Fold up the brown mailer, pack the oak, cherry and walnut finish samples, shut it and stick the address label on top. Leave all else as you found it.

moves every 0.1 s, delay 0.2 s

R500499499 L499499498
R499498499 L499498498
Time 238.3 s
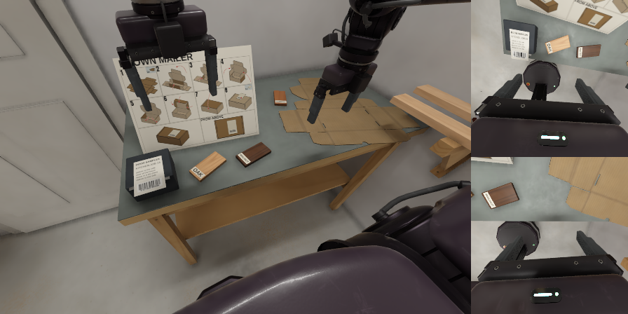C549 R564573350500600500591500542110e594495280 L477545324500600500591500542110e453482239 E475549

R499494498e499495502 L500494499e501496503
R500488498e500489502 L500489499e501490503
R500483499e500484502 L500484498e500484503
R500479499e499480502 L499480498e501481502
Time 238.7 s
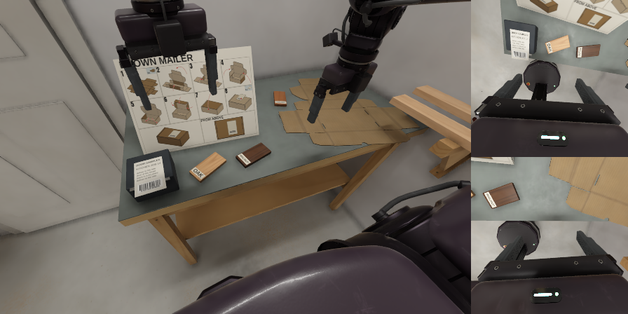C549 R564572350500600500591500542110e594495280 L477545324500600500591500542110e453483239 E475549

R499475498e498478501 L499475498e502480502
R499473498e497477501 L499473498e503481501
R500476499e497479501 L500476498e502481502
R500479499e499480502 L500480499e501482503
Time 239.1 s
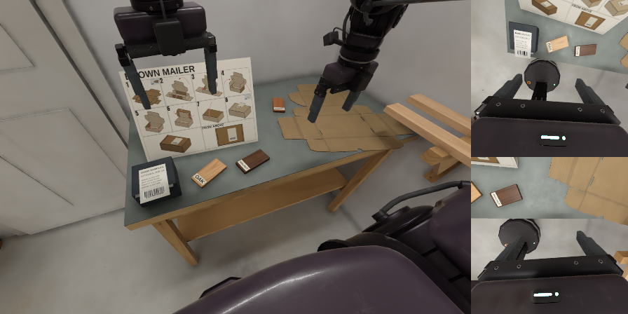C549 R564571350500600500591500542110e594496280 L477544324500600499591500542110e454484239 E475549

R500480499e499480502 L500480499e501481503
R499479499e499480502 L499479499e501481502
R499480498e499481502 L499480498e500481502
R499479498e499481502 L499480498e501481503
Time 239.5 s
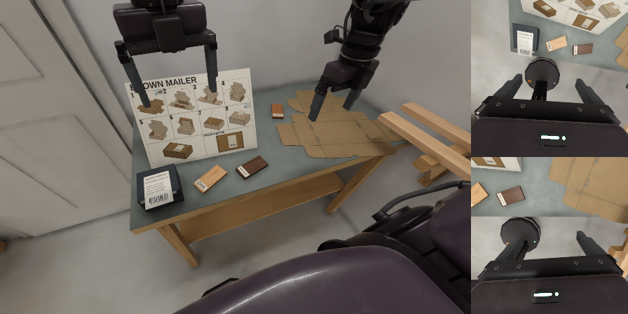C549 R564571350500600500591500542110e593495280 L477544324500600499591500542110e454483239 E475549

R500480498e500481502 L500480498e501481503
R500480498e499480502 L500480498e501481503
R500479498e499480502 L499480498e501481503
R499478499e499480502 L499479499e501481503
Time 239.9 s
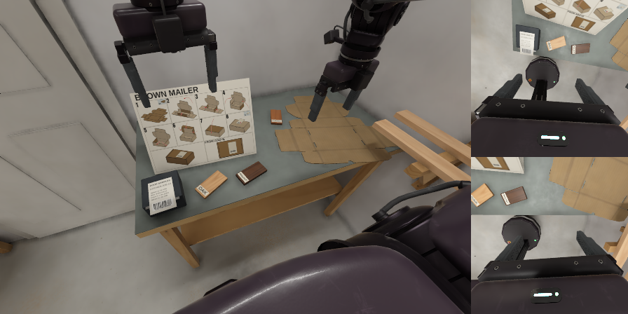C549 R564571350500600500591500542110e593495280 L477544324500600500591500542110e454483239 E475549

R499479499e499480503 L499479498e501481503
R499479498e499480502 L499479498e501481502
R500479498e499480502 L500479498e501481502
R500479498e499480502 L500480498e501481503
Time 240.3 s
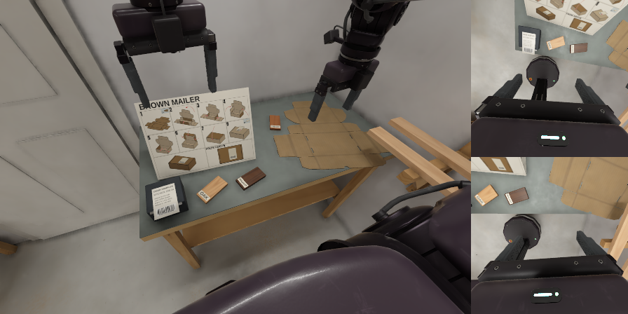C549 R564571350500600500591500542110e593495280 L476544324500600500591500542110e454483239 E475549

R500479499e499480502 L500480498e501481503
R499480499e499480503 L499481498e501481503
R499483498e500481503 L499483499e500481504
R499488498e501485504 L499488499e499484504
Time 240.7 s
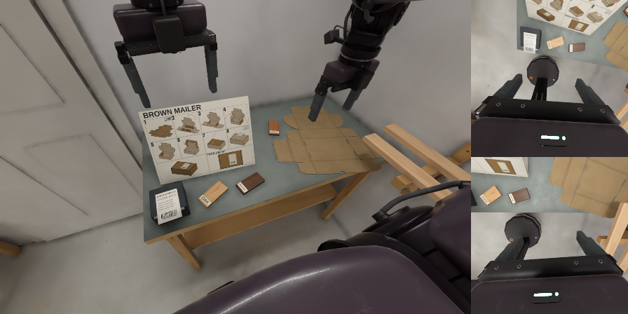C549 R564571350500600500591500542110e593494279 L477544324500600500591500542110e454482239 E475549

R500493499e500492503 L499493498e500492503
hold
R499498498
hold
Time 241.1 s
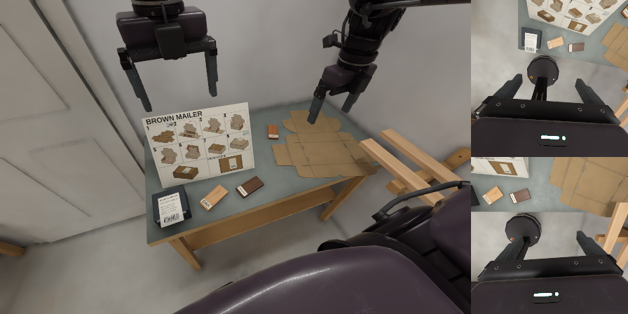C549 R564573350500600500591500542110e594495280 L477546324500600499591500542110e453482239 E475549

hold
hold
E493500
E470500
E438500
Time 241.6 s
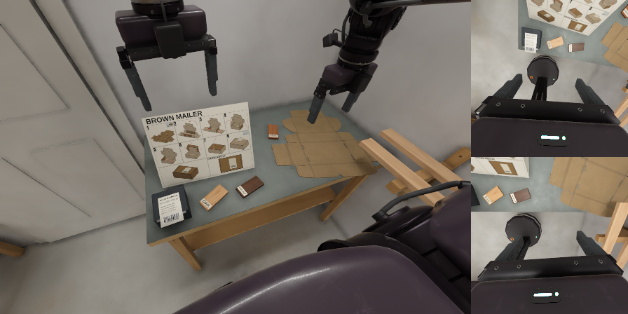C549 R564573350500600500591500542110e594495280 L476545324500600500591500542110e453482239 E475549

E409500
E394500
E398499
E421499
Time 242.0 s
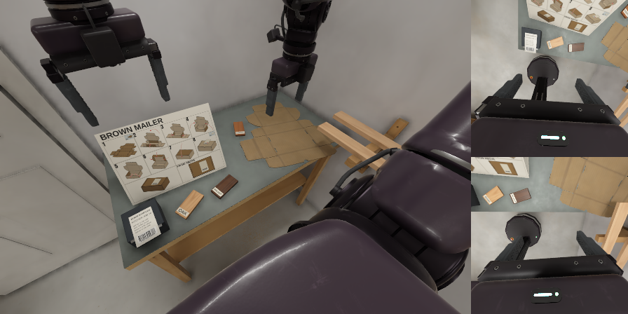C549 R528573362500600500576500566110e576495303 L451545313500600499575500566110e453482225 E459549

hold
hold
hold
hold
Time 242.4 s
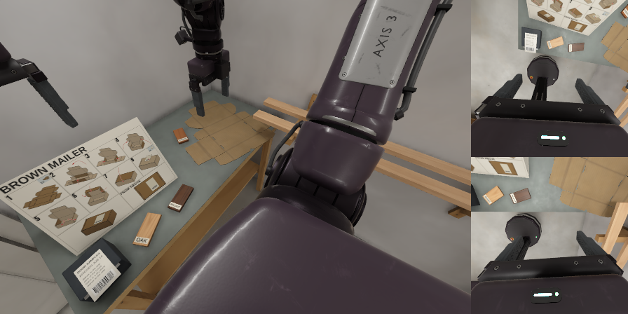C549 R484573364500600500551500586110e549495323 L427545293500600499551500586110e457482210 E441549

hold
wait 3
R502499499
R504500501500500501500
R507501503500499502500
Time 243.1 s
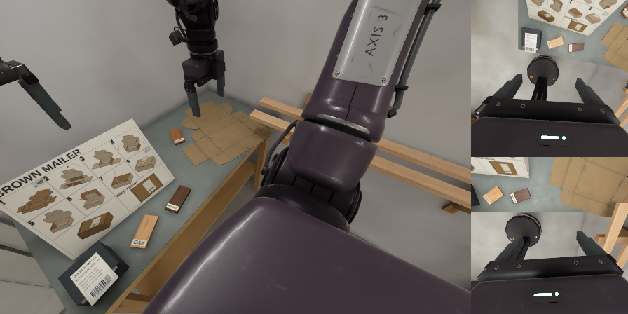C549 R483573364500600500550500587110e548495324 L427545292500600499549500587110e457482209 E440549

R509503504499499503500
R511505505499498504500
R513506506499498504500
R514508506498497505500e516515507
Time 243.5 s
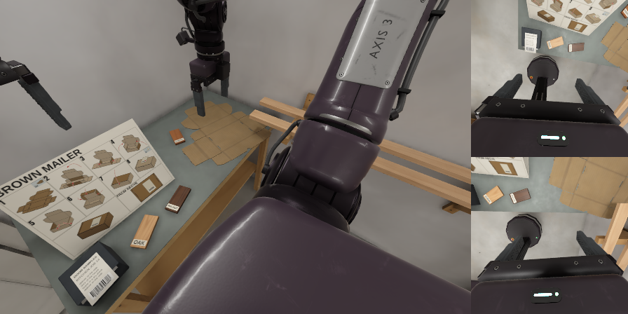C549 R486574366496600499548503587110e551496324 L427545292500600499549500587110e457482209 E440549

R514512505498496505500e519519508
R514516505498495506500e519520507
R513519503498494507500e519523508
R511522500497493507500e519527509
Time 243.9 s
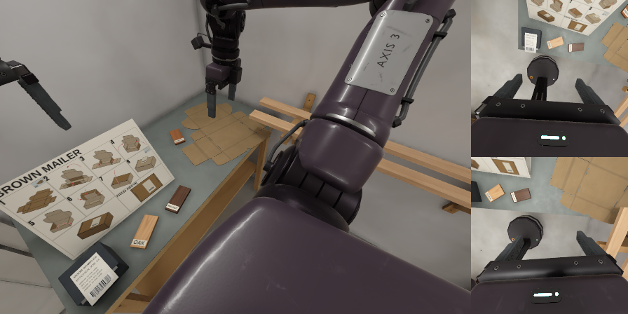C549 R492579369489599495543509590110e559503327 L426545292500600499549500587110e457482209 E440549

R507525497497491507500e516530510
R502528495497489508500e512532512
R496531491497487508500e510534513
R491533488498485508500e507537514
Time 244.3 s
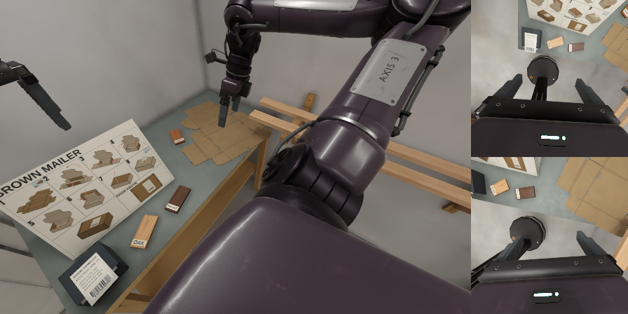C549 R495590370478597488530518594110e568515330 L426545292500600499549500587110e457482209 E440549

R485533484498482508500e503537515
R479531480499480509500e497537516
R474530477500479509500e491537517
R470527474501477508500e486534518
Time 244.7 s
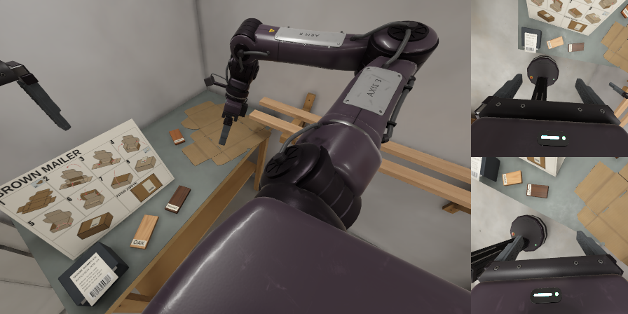C549 R490605364470593477502524597110e572531335 L426545292500600499549500587110e456482209 E440549

R468524471502475508500e479530518
R466520470503473508500e476526519
R465517469505472508500
R467514469507472507500
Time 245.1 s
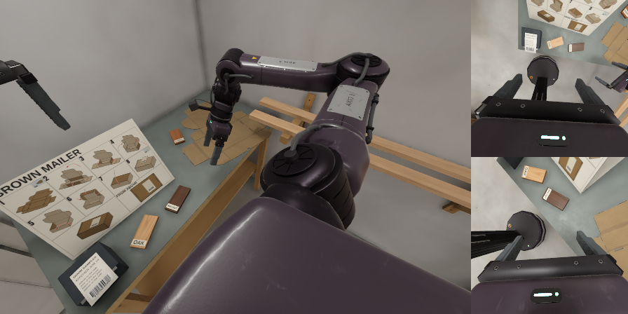C549 R476617353469589467463520591110e566545343 L426545292500600499549500587110e457482209 E440549

R469510471509471506500e467516515
R472508474510471506500e465503514 Le498499503
R475505478511471505500e465494512 Le499502504
R477503481513469504500e462491511
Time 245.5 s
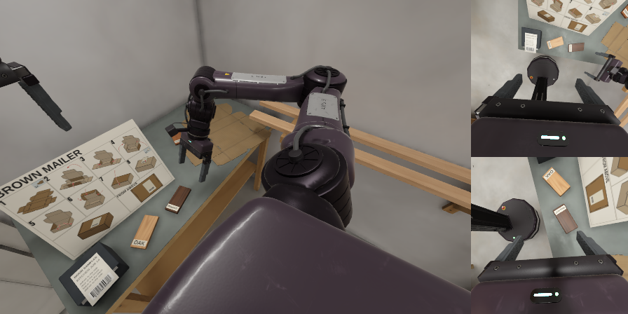C549 R462624340475590464426506567110e553555350 L427546292500600499550500587110e457483209 E440549

R481501486513472503500e465489508 Le500503504
R485501490513474502500e469488506
R488499495514476502500e471484502
R491497499514478501500e473480500
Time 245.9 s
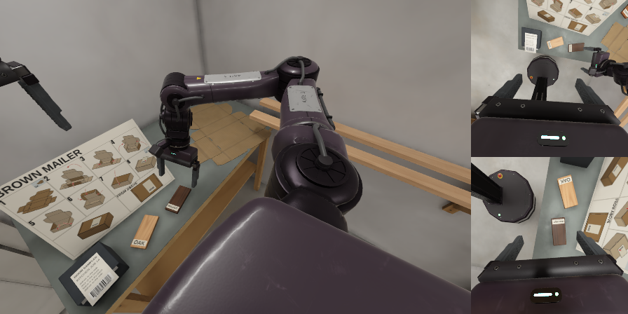C549 R452625333484595473404492528110e538551354 L427546292500600500549500587110e457482209 E440549

R493496503514479500500e476480499
R494495506513481499500e479481498
R495494507513484499500e482481497
R497493509512486498500e484481496
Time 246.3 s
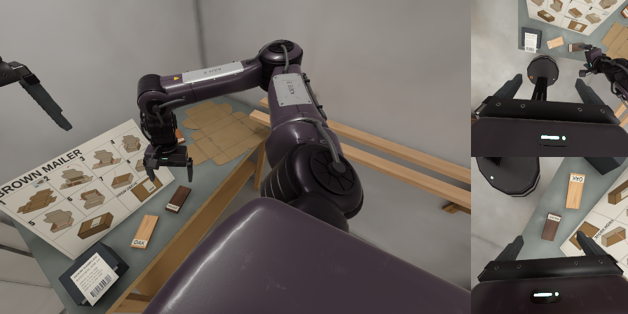C549 R448625334490599489401489491110e527543355 L427546292500600499549500587110e457482209 E440549

R498493509511487498500e486483496
R499494509509489498500e489486496
R499494508507492498500e491488496
R499494506506494499500e494490497
